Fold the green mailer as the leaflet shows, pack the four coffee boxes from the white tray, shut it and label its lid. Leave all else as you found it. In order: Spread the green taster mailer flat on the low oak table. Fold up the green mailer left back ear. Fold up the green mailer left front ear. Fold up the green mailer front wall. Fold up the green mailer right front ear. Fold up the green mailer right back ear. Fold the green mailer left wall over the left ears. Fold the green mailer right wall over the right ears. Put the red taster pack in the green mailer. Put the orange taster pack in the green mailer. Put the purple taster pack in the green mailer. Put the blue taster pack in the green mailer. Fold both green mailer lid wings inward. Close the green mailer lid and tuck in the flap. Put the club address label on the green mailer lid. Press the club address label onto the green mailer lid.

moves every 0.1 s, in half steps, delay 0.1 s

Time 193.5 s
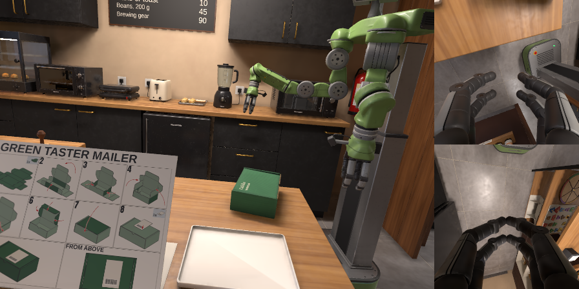C516 R550558656484596475507476403000t518493646i518506646m482506646r482493646e631518648 L608572438507598519531479593036t518526647i518474647m482474646r482526647e642511493

B502486504
B501492502
B501497501
B503499500
B507500500
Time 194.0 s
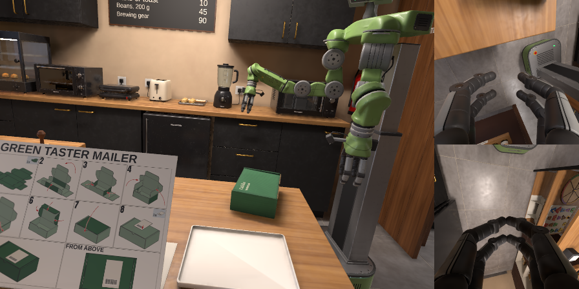C516 R548558661484596475509476403000t518493646i518506646m482506646r482493646e629518654 L609572444507598520529479593036t518526647i518474647m482474646r482526647e641511499

B512499500
B516498501
B520497501
B523497501
B527497500
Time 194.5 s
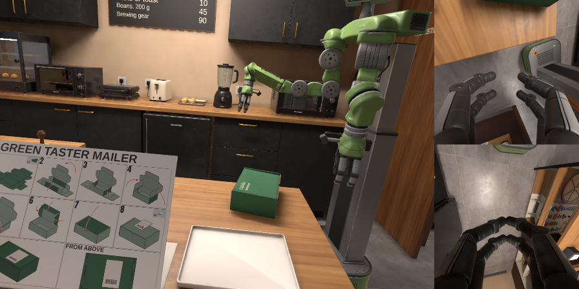C516 R542558661484596475509477403000t518493646i518506646m482506646r482493646e622518654 L603572444506598520529479593036t518526647i518474647m482474646r482526647e635511500

B530496500
B534496501
B538495501
B541495501
B544494501
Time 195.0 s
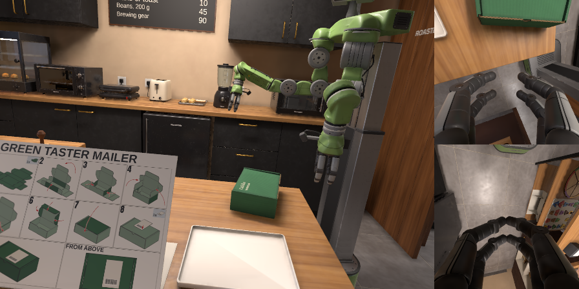C516 R525558662484596475509477403000t518493646i518506646m482506646r482493646e606518655 L587572445506598520529479593036t518526647i518474647m482474646r482526647e619511501

B547494501
B549494501
B551494501
B554493501
B556493501
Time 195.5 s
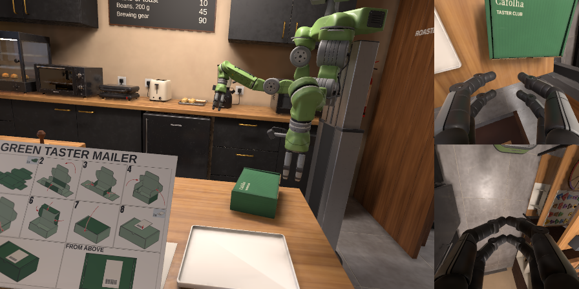C516 R500558663485596475509476403000t518493646i518506646m482506646r482493646e581518657 L563572447506598520529479594036t518526647i518474647m482474646r482526647e595511503

B558493501
B560493501
B562492502
B563492502
B563492501
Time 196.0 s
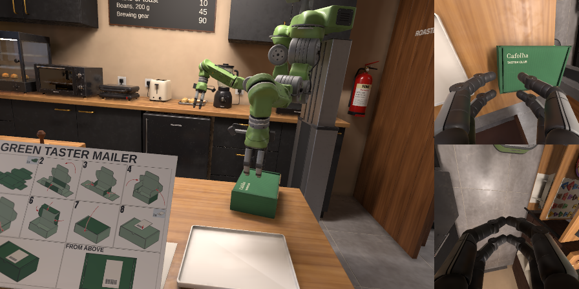C516 R469558665485596475510476403000t518493646i518506646m482506646r482493646e550518659 L533572449506598520528479594036t518526647i518474647m482474646r482526647e564511505

Rr500503498 B563492501
B564492502
B564492502
B565492501
B565492501
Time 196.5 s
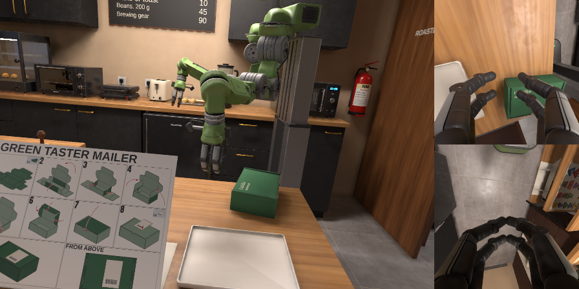C516 R432558667485596475510476403000t518493646i518506646m482506646r482493646e509518661 L497572451506598520528479594036t518526647i518474647m482474646r482526647e525511507

B564492501
B563492502
B562493502
B561493501
B558493501
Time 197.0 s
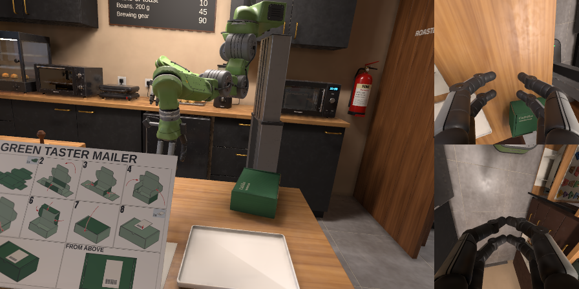C516 R401558668485596475511476403000t518493646i518506646m482506646r482493646e482518663 L467572452506598520527479594036t518526647i518474647m482474646r482526647e499511509

B557493501
B555493501
B553493501
B550493501
B548494501
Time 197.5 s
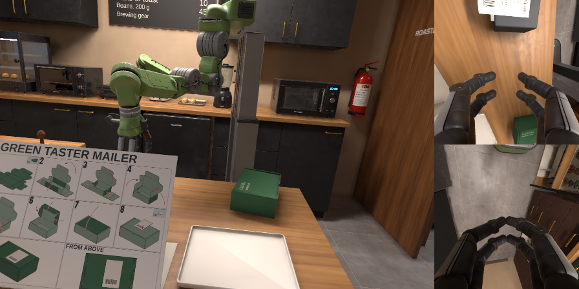C516 R371558669485596475511476403000t518493646i518506646m482506646r482493646e452518664 L438572454506598520527479594036t518526647i518474647m482474646r482526647e469511510

B545495501
B543495501
B539495501
B536495501
B532496501
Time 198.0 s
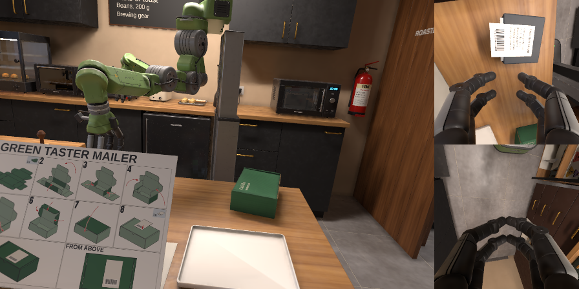C516 R346558670485596475511476403000t518493646i518506646m482506646r482493646e425518665 L414572455506598520526479594036t518526647i518474647m482474646r482526647e443511512

B529497501
B525497501
B521497500
Rr500504499 B517498500
B514498500
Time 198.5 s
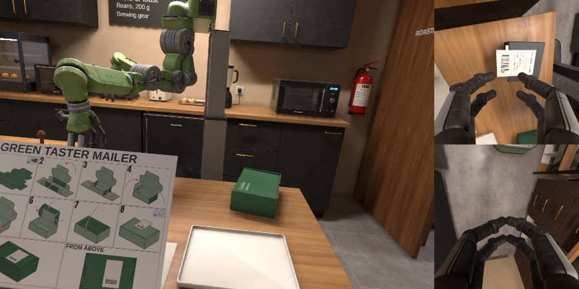C516 R332558671485596475512476404000t518493646i518506646m482506646r482493646e413518666 L400572455506598520526479594036t518526647i518474647m482474646r482526647e430511512

B510499500
B505499500
hold
hold
hold
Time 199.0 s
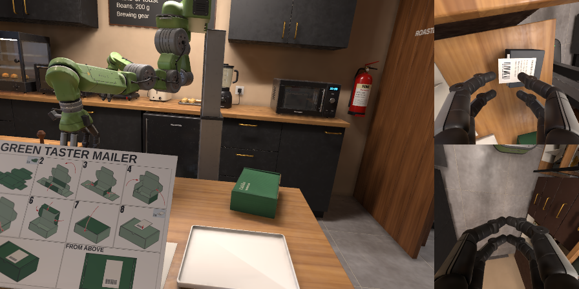C516 R328558671485596475512476404000t518493646i518506646m482506646r482493646e410518666 L397572456506598520526479594036t518526647i518474647m482474646r482526647e428511513

hold
hold
L500540496514500496500
L499580490527498493500
L504592496533498490500
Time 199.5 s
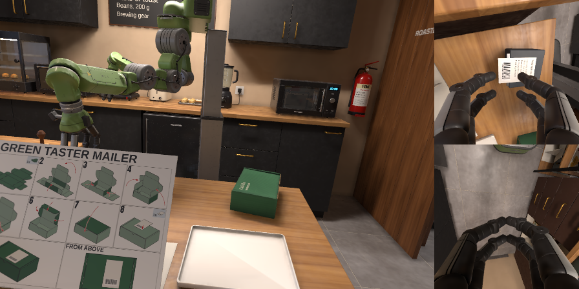C516 R329558671485596475512476404000t518493646i518506646m482506646r482493646e410518666 L397577455508596526526472593036t518526647i518474647m482474646r482527647e425511505

L507580509531500492500
L511556525524500495500
L512532533516500496500t500497500i500503500m500502500r500497500
L509510525508500497500t500494500i500505500m500505500r500495500
L503500510i500505500
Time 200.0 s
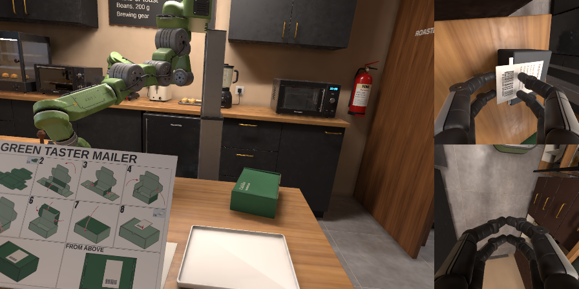C516 R329558670485596475512477403000t518493646i518506646m482506646r482493646e410518666 L399593460513587548523450584034t518525647i518475647m482474646r482525647e421511496

L500496498t500494500i500505500m500505500r500495500
L499496494t500494500i500505500m500505500r500495500
L501496494t500495500i500505500m500505500r500495500
L502496496t500494500i500505500m500505500r500495500
L500494496t500495500i500505500m500505500r500495500
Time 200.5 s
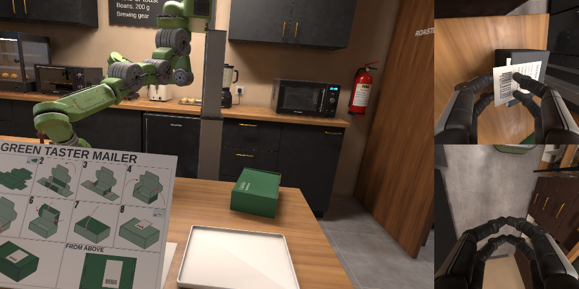C516 R329558671485596475512477403000t518493646i518506646m482506646r482493646e410518666 L399593459514586548523450584017t518516647i518482647m482482646r482518647e421511494

L500494498t500495500i500505500m500505500r500495500
L500494498t500494500i500505500m500505500r500495500
L500494496t500500499i500506500m500505500r500495500
L500494496i500506500m500505500r500495500
L502496496i500500499m500505500r500495500
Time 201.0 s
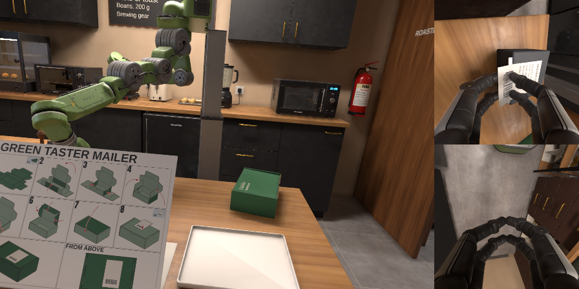C516 R329558671485596475512476404000t518493646i518506646m482506646r482493646e410518666 L398592458514587548523450584006t518511647i518489647m482488647r482511647e420509493

L502496496m500505500r500499500
L502494496t500501500m500506499r500499499
Lt500498500i500506499m500504498r500493497e503536506
L502496498t500495498i500511497m500507496r500488495
hold
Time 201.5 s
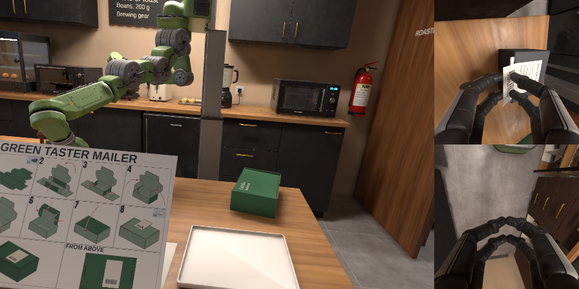C516 R329558671485596475512476404000t518493646i518506646m482506646r482493646e410518666 L398591457514587548522450584007t518513646i518489646m482494647r482512647e420509492

Lm500507496r500488495
Lt500495498r500486494
Lt500494498i500507497m500507496r500485494
L500498500t500493497i500508496m500508496r500484493
L502486502494500503500i500509496m500509495r500483492
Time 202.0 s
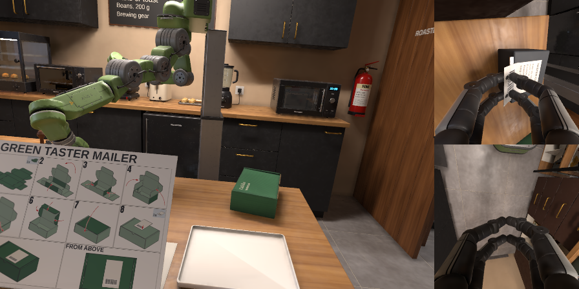C516 R329558671485596475512476404000t518493646i518506646m482506646r482493646e410518666 L398591457514586548522450584000t518511646i518495645m482495645r482512647e420509492

L503470506488500503500m500509496e517520544
L503458508483500506500r500485493
L505456511483500506500m500508497r500489496
Rr500503499 L506452513481500506500e520520556
L503442512478500504500m500509496
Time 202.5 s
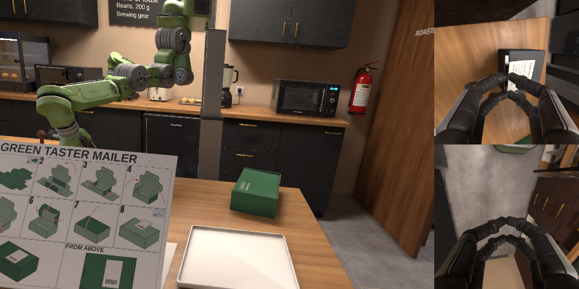C516 R329558670485596475512477404000t518493646i518506646m482506646r482493646e410518666 L398584457510592539524460588000t518509645i518497645m482496645r482507645e424512502

L503428510478500504500
L503412506479500506500
L502404504479500506500
L502406504480500504500
L500438504488500503500
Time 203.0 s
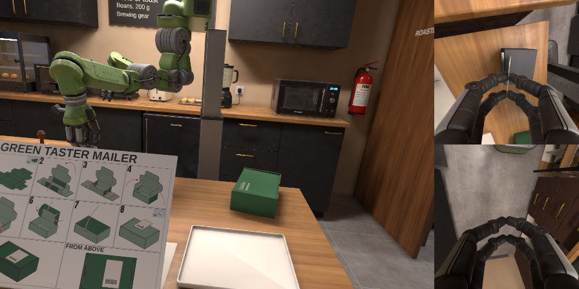C516 R329558671485596475512476404000t518493646i518506646m482506646r482493646e410518666 L398565458505598519525480595000t518509645i518497645m482495645r482507646e429510516

L500476502496502500500
hold
L502498500
hold
hold
